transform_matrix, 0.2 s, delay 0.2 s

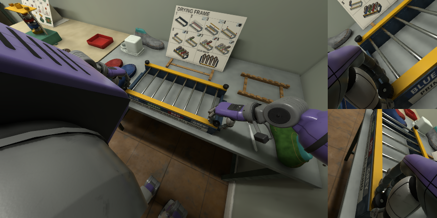R 432 16 90, 1 -1 -100, 8 100 -1, 27, tips 16 25 124, 23 66 126, 6 67 125, -10 43 56. L 312 475 90, -1 0 -100, -99 -11 1, 27, tips 15 -26 124, 24 -68 126, 7 -67 125, -10 -42 56. Base. Head 40 57. Camera 122 45 541, 41 35 -84, 65 -76 0
right matrix: -0.997 0.081 0.006 0.432 0.081 0.997 -0.008 0.016 -0.006 -0.007 -1.000 0.090; gripper: 0.027; thumb: 0.016 0.025 0.124; index: 0.023 0.066 0.126; middle: 0.006 0.067 0.125; ring: -0.010 0.043 0.056
left matrix: 0.113 -0.994 -0.005 0.312 -0.994 -0.113 -0.001 0.475 0.001 0.005 -1.000 0.090; gripper: 0.027; thumb: 0.015 -0.026 0.124; index: 0.024 -0.068 0.126; middle: 0.007 -0.067 0.125; ring: -0.010 -0.042 0.056
base: 0.000 0.000 0.000
head: 0.701 1.001

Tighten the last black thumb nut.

right matrix: -0.793 -0.609 0.001 0.433 -0.609 0.793 -0.003 0.017 0.001 -0.003 -1.000 0.090; thumb: 0.015 0.026 0.124; index: 0.024 0.067 0.125; middle: 0.006 0.068 0.125; ring: -0.010 0.040 0.064
left matrix: 0.708 -0.707 -0.007 0.313 -0.707 -0.708 0.001 0.476 -0.006 0.004 -1.000 0.090; thumb: 0.016 -0.026 0.124; ring: -0.010 -0.040 0.065
